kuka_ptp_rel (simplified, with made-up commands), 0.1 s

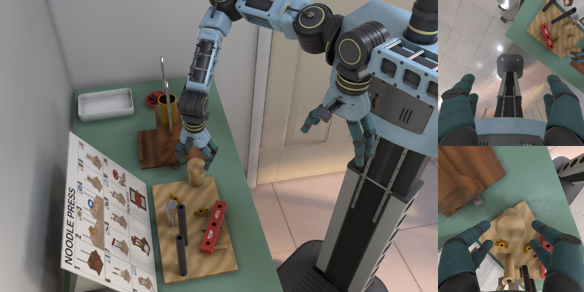R joints 58 91 -97 114 72 -54 -86, 315 -422 124, 0 0 -100, -41 91 0, 64, tips 19 -40 131, 19 41 131, -19 40 131, -19 -40 131. L joints 123 18 -88 115 -57 87 7, 285 -13 472, 0 0 -100, 0 -100 0, 112, tips 19 66 131, 19 -66 131, -19 -66 131, -19 66 131. Torso joints 901. Base. Camera 906 263 1083, -50 -50 -71, -71 70 1

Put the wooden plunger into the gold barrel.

R: PTP_REL {A1 -0.57, A2 -0.90, A3 -0.36, A4 -1.04, A5 -0.35, A6 0.91, A7 0.19}
R: GRIP(64.8)
